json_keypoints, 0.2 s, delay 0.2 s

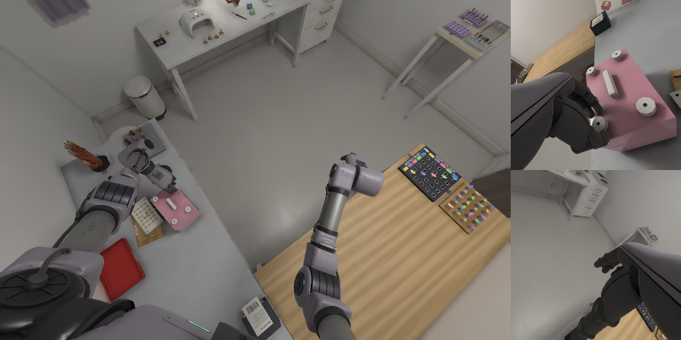R 597 -185 315, 0 0 -100, 100 0 0, 96, tips 15 -12 123, 26 105 124, 5 106 125, -16 106 122, -40 102 103. L 304 500 134, 0 0 -100, 20 98 0, 31, tips 15 -24 125, 23 -70 125, 5 -70 125, -11 -40 66, -27 -38 59. Base. Camera 212 21 1052, 34 14 -93, 38 -93 0
{"right": {"points": [597.2, -184.7, 434.7, 539.2, -184.6, 314.7, 655.2, -184.7, 314.7], "thumb": [15.0, -12.0, 123.1], "index": [25.9, 105.4, 124.4], "middle": [5.0, 106.3, 125.3], "ring": [-16.1, 106.2, 121.7], "little": [-39.7, 102.0, 103.2]}, "left": {"points": [304.3, 500.0, 254.1, 309.4, 524.9, 134.1, 298.9, 474.6, 134.2], "thumb": [15.2, -23.7, 124.6], "index": [22.6, -70.2, 125.2], "middle": [5.0, -70.0, 125.0], "ring": [-11.3, -40.1, 66.0], "little": [-27.1, -37.9, 59.0]}, "base": [0.0, 0.0, 0.000]}

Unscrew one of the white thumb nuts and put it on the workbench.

{"right": {"points": [597.2, -184.7, 434.7, 539.2, -184.7, 314.7, 655.2, -184.7, 314.7]}, "left": {"points": [304.2, 500.1, 254.1, 308.0, 519.5, 134.1, 299.8, 480.3, 134.2], "thumb": [15.2, -30.6, 124.6], "index": [22.5, -64.0, 125.3], "middle": [5.0, -64.6, 125.0], "ring": [-11.4, -40.2, 65.8], "little": [-27.3, -38.0, 58.5]}}
